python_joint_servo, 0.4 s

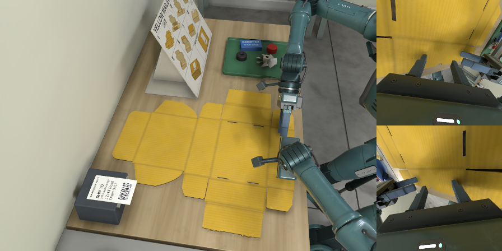R joints 90 38 -103 122 -92 42 82, 354 13 39, 0 61 -79, 0 -79 -61, 60. L joints 70 67 -81 126 -79 55 53, 354 129 40, 0 -62 -79, 2 -79 62, 60. Torso joints 291. Base. Camera 504 871 909, 12 -69 -72, -99 -17 0
right.servo_j([1.574, 0.664, -1.797, 2.127, -1.597, 0.725, 1.424])
right.gripper.move(0.060)
left.servo_j([1.225, 1.161, -1.410, 2.206, -1.383, 0.967, 0.923])
left.gripper.move(0.060)
torso.move(0.291)
base.move(0.000, 0.000, 0.000)

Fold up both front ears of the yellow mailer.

right.servo_j([1.697, 0.685, -1.789, 2.157, -1.506, 0.926, 1.450])
left.servo_j([1.329, 1.203, -1.381, 2.210, -1.384, 1.195, 0.948])
